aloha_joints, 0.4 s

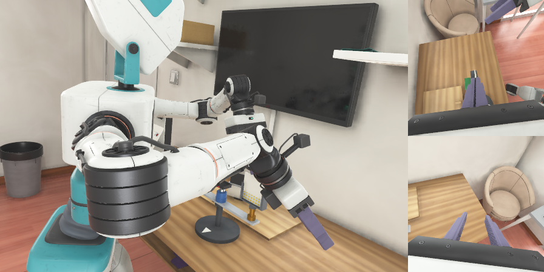R joints 130 76 -124 129 -115 63 59, 507 -319 253, 67 0 -74, 0 -100 0, 54. L joints 84 18 -61 104 -101 95 22, 453 -37 281, 23 -36 -90, -86 -51 -1, 2. Torso joints 337. Base. Camera 150 -849 600, 16 95 -26, 99 -14 9
[1.460, 0.310, -1.069, 1.817, -1.762, 1.652, 0.392, 0.01, 2.268, 1.328, -2.164, 2.255, -2.009, 1.099, 1.037, 0.42, 0.337, 0.000, 0.000, 0.000]

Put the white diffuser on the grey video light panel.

[1.440, 0.318, -1.081, 1.828, -1.775, 1.637, 0.390, 0.00, 2.268, 1.328, -2.164, 2.255, -2.009, 1.099, 1.036, 0.42, 0.336, 0.000, 0.000, 0.000]
